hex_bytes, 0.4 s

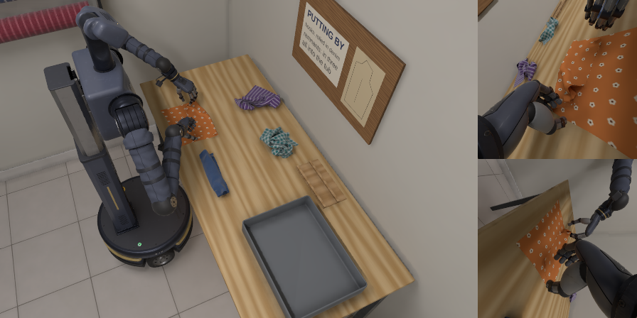R -203 1355 1193, 56 78 26, -43 0 90, 46, tips 15 16 124, 21 77 125, 4 77 125, -13 77 121, -27 80 109. L -254 1379 1443, 2 100 3, -95 1 31, 27, tips 15 -25 125, 21 -68 125, 4 -68 126, -12 -69 122, -27 -71 110. Base. Camera 1414, 1 79 61, 100 -1 0

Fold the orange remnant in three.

80080080080080080083E8008008008008008008008008008008008008008008008358617FB7E2830491B63800800800800800800800800800800800800800800800800800800
